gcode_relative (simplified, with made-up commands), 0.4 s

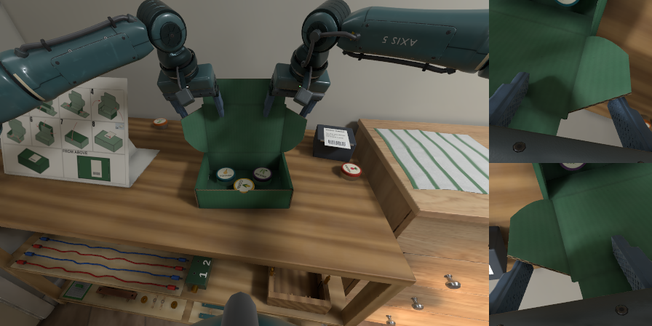R 589 -113 203, 41 14 -90, -4 99 13, 85. L 593 97 203, 41 -14 -90, 7 99 -12, 85. Base. Head -1 39. Camera 115 -1 421, 78 -1 -62, -2 -100 0

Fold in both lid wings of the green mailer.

T1 G91 G1 X-12.3 Y11.9 Z-4.1 A4.8 B2.1 C-16.4 S61.5
T2 G91 G1 X-12.4 Y-11.0 Z-3.7 A-5.0 B2.2 C16.5 S61.5
